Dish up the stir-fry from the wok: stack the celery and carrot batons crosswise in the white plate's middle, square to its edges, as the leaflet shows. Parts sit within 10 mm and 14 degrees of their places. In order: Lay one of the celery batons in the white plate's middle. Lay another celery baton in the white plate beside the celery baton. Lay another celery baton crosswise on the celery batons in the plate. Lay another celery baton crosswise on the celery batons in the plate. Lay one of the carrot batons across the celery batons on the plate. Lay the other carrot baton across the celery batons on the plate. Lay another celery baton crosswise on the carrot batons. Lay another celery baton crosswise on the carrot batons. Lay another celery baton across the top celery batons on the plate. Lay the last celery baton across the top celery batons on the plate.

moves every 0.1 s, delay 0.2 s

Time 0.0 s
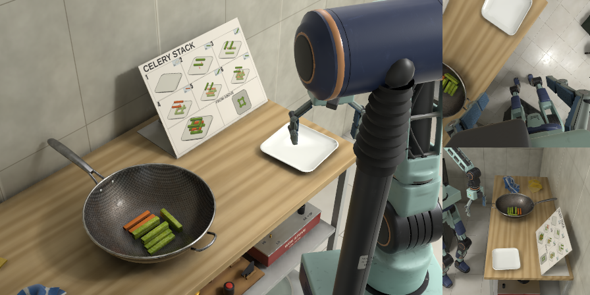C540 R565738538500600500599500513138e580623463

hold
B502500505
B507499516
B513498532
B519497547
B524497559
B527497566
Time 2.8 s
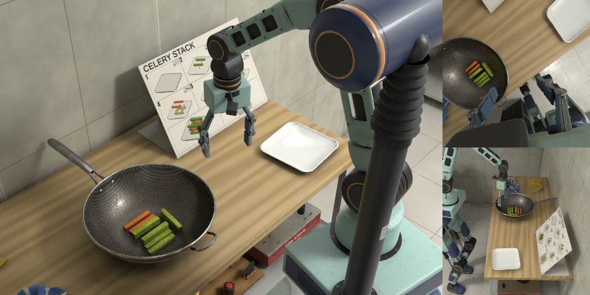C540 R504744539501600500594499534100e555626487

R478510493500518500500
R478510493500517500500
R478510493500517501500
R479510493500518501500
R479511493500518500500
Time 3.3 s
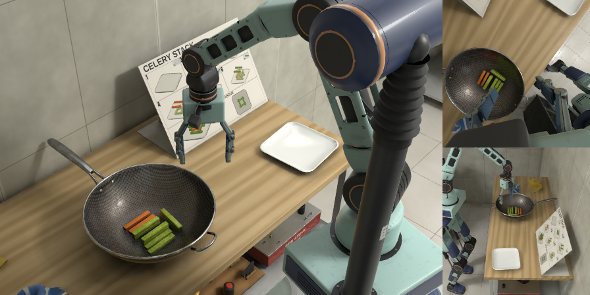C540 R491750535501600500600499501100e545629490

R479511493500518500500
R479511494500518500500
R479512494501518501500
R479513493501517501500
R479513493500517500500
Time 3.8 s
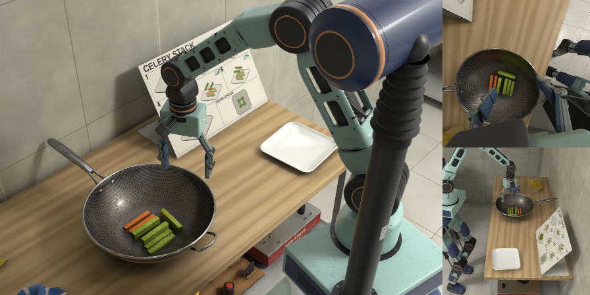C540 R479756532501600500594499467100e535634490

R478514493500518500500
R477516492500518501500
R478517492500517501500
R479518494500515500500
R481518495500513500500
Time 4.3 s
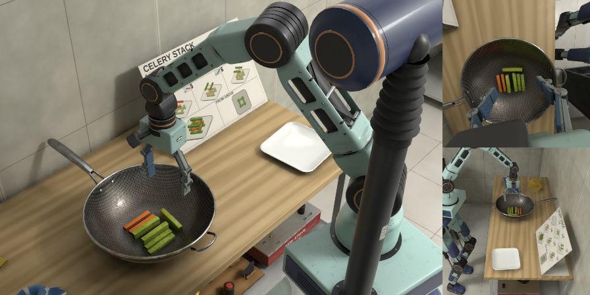C540 R467764528500600500578500438100e525641489

R485518495500509501500
R489517496500506501500
R493513498
R497509499
R500505499
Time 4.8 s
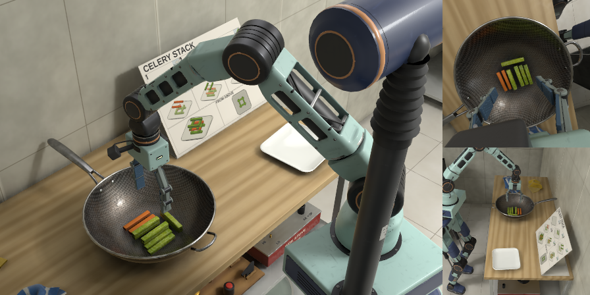C540 R458773526500600500563500422100e515649488

R500502500
hold
hold
hold
R502505501
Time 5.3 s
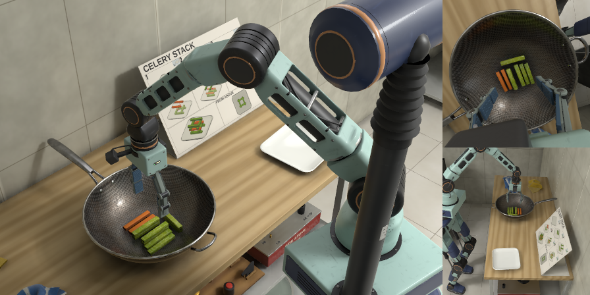C540 R457776526500600500563500422100e514650488

R504510503
R510516507
R515519512
R520523516501500500500
R522524516
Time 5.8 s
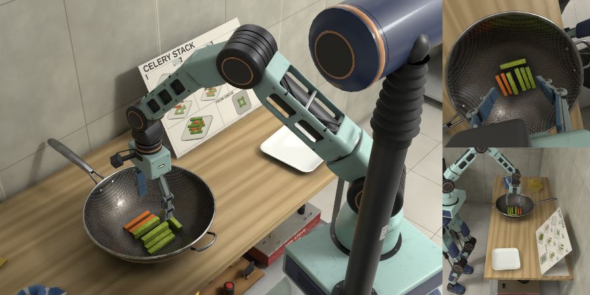C540 R460781528500600500563500422100e513652490

R517525512
R509524507
R504522503
R501518501
R500512500
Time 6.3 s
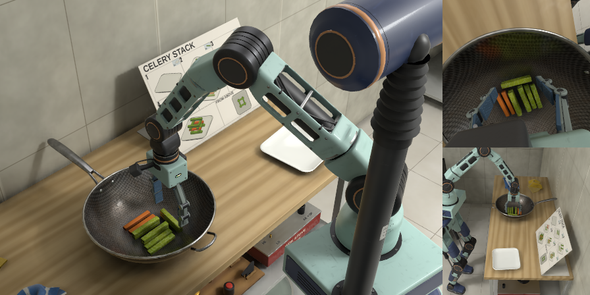C540 R468794534500600500563500422100e512656497

R500507500
R500503500
R500501500
hold
R500500500
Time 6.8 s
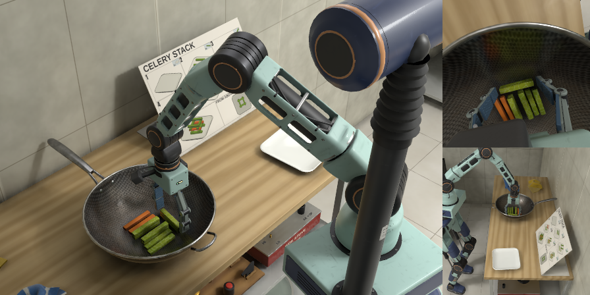C540 R468799534500600500563500422100e509660498

hold
hold
R500500500500500500477
hold
hold
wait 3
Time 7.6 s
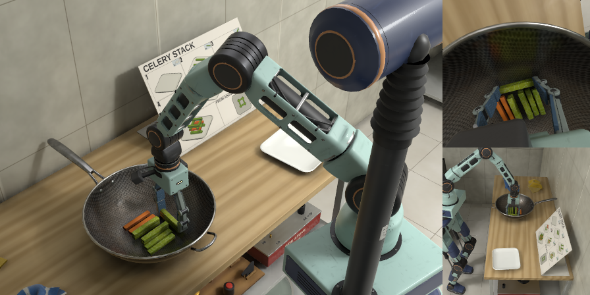C540 R468799534500600500563500422083e509660498

R500496500
R500489501
R502477505500497500500
R506465510500493500500
R511459518500488500500
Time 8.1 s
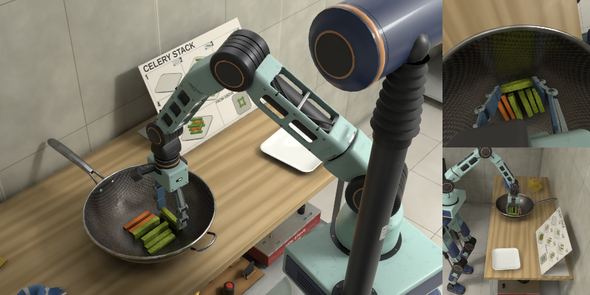C540 R468796534500600500563500422080e510658498

R516459527500485500500
R521465533499484500500
R526471537499482500500
R528478538500481500500
R530484538500481500500
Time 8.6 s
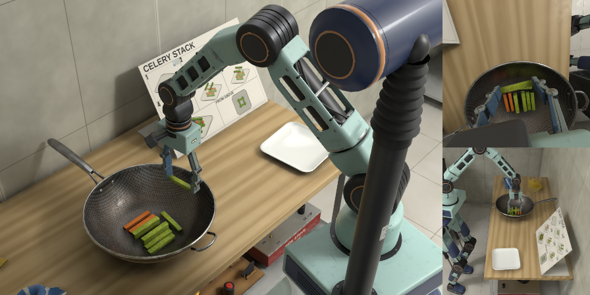C540 R477775547499600500580500441080e523647501

R530488535500481499500
R531492534500481499500
R532494533500481500500
R532496531500482500500
R533498530501482500500
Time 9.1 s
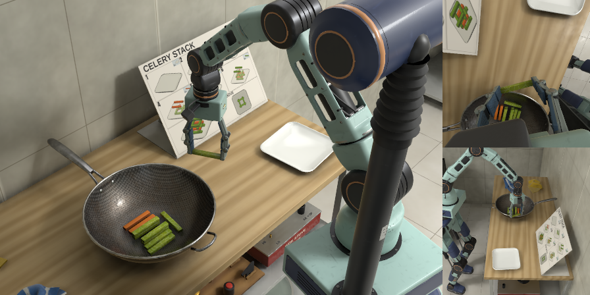C540 R494768566500600500596500473080e535644510

R533500528501481500500
R535502527500481500500
R535503527500481500500
R536504526500482500500
R537505525500482500500
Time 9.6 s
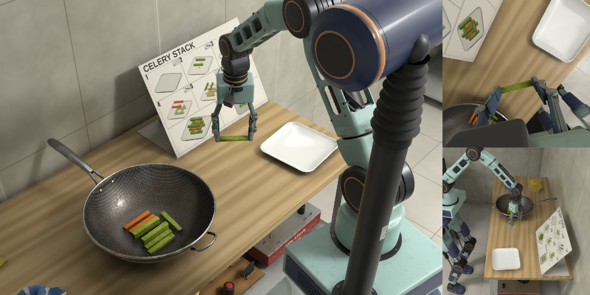C540 R513768582500600500600500509080e546644520

R539507524500481500500
R540509524501481500500
R542511523501481500500
R543512522500481500500
R545514521500482500500
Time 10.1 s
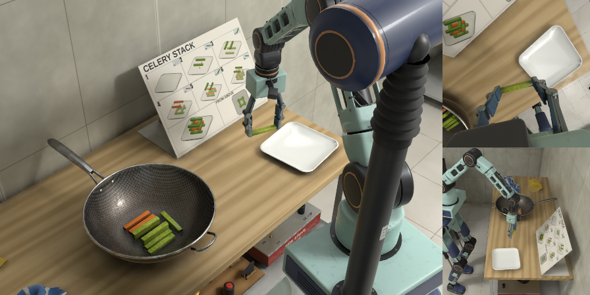C540 R535771595500600500590500543080e557647529

R547517520501483500500
R544520516501485500500
R539521514501487500500
R531521510500490499500
R524520506500493499500
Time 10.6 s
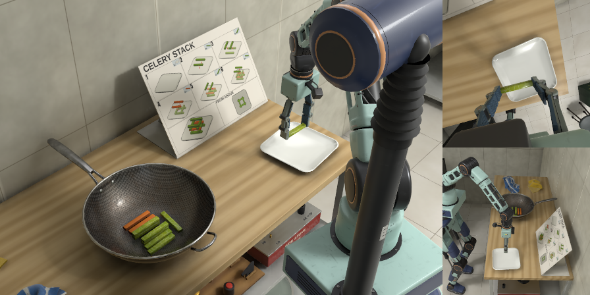C540 R559781605499600500572500569080e572653538

R514516503501496500500
R507512501
R502508500
hold
hold
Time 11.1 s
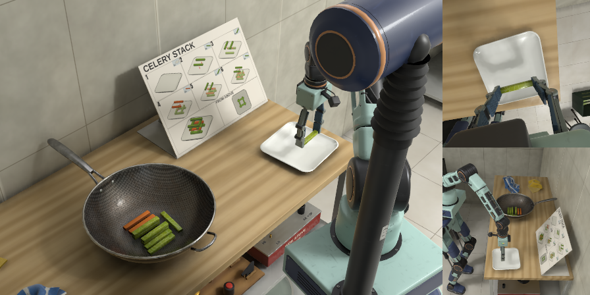C540 R569789607500600500565500576080e578660543

R500500500
hold
hold
hold
R500503500
R500508499499500500500
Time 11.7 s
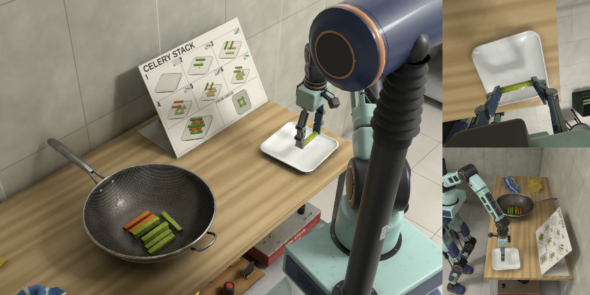C540 R569790607500600501565500576080e578660543

R499513499499499500500
R497517499
R497517499
R499515499
R500512499
